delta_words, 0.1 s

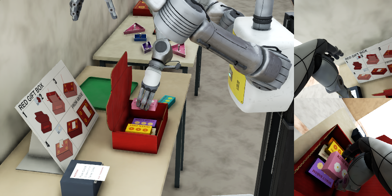R -5 777 1438, -30 95 6, -20 0 -98, 49, tips 13 17 134, 25 82 135, 7 83 135, -11 83 131. L -168 351 1249, 0 100 0, 100 0 6, 104, tips 9 10 133, 25 -112 135, 6 -113 135, -11 -113 131. Base. Camera 895, 0 46 89, 100 0 0

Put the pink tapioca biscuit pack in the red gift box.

R left 1 down 2 close 15t499513498i499493499m500496499r500497499 L left 1 down 1 near 1 tipaway 0 B500500500
